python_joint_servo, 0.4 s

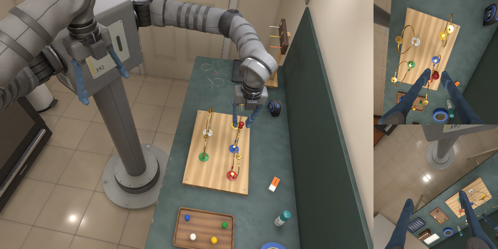R joints 117 41 -69 124 -102 137 -139, 306 -149 411, 0 0 -100, 0 100 0, 124. L joints 88 29 -79 79 -137 124 133, 612 157 199, 1 0 -100, 80 60 0, 29. Camera 795 -373 863, -39 47 -79, 76 64 0
right.servo_j([2.043, 0.721, -1.213, 2.159, -1.779, 2.399, -2.430])
right.gripper.move(0.124)
left.servo_j([1.541, 0.498, -1.373, 1.383, -2.393, 2.167, 2.329])
left.gripper.move(0.029)

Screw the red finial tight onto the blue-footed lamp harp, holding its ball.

left.servo_j([1.519, 0.492, -1.335, 1.376, -2.434, 2.203, 2.594])
left.gripper.move(0.017)
